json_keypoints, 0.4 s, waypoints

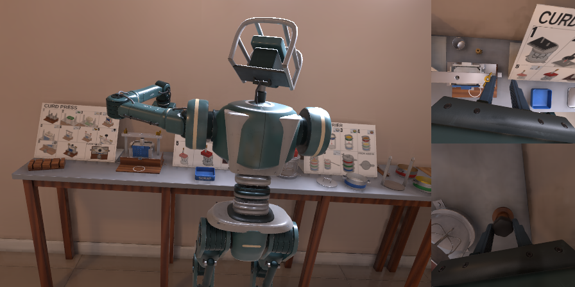R 617 -273 55, -1 0 -100, 100 0 -1, 39. L 498 379 235, 34 -5 -94, -18 -98 -1, 30. Base. Camera -964 198 690, 93 -5 -35, -3 -100 8
{"right": {"points": [617.3, -273.0, 174.8, 586.9, -273.3, 55.0, 646.2, -273.2, 54.6]}, "left": {"points": [456.7, 385.0, 348.0, 493.1, 353.7, 235.1, 502.1, 403.4, 235.6]}, "base": [0.0, 0.0, 0.000]}

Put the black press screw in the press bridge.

{"right": {"points": [617.2, -273.1, 184.8, 592.2, -273.3, 64.9, 640.8, -273.2, 64.6]}, "left": {"points": [456.7, 385.5, 348.0, 492.4, 354.1, 235.0, 501.6, 403.7, 235.4]}, "base": [0.5, 0.5, 0.000]}
